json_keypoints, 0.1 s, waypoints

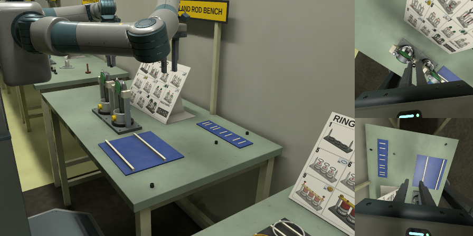R 499 -377 327, 1 0 -100, -100 0 -1, 36. L 436 45 275, 1 -1 -100, 70 -71 1, 12. Base. Camera -129 -1360 604, 52 77 -38, 83 -56 1
{"right": {"points": [498.0, -377.0, 447.1, 526.6, -376.7, 327.3, 470.8, -376.8, 327.0]}, "left": {"points": [434.8, 45.3, 395.4, 447.0, 33.2, 275.6, 424.3, 56.1, 275.3]}, "base": [0.0, 0.0, 0.000]}

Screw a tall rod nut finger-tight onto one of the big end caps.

{"right": {"points": [498.5, -378.5, 446.8, 526.9, -377.1, 326.9, 471.1, -377.1, 326.7]}, "left": {"points": [425.8, 58.9, 386.3, 432.4, 51.3, 266.3, 418.0, 65.7, 266.3]}, "base": [0.5, -0.5, 0.000]}
